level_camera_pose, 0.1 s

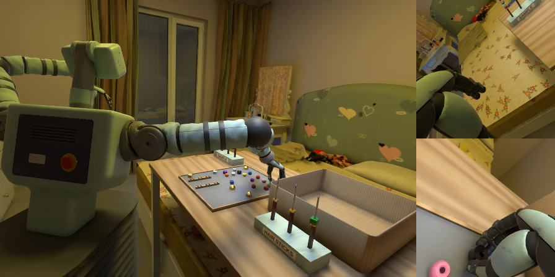R 317 403 918, 0 100 -1, 100 0 7, 16, tips 13 25 105, 18 55 105, 3 53 106. L -552 132 1153, 0 100 0, -76 0 -65, 81, tips 13 10 103, 18 -89 104, 3 -90 105. Base. Camera 1209, 1 23 97, 100 -5 0
R579601480500600499600500507016t500500500i500500500m500500500 L362533538500600500424500435081t500500500i500500500m500500500 B500500500

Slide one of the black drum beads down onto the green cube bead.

R580593479500600499600500507001t500513497i500493498m501496499
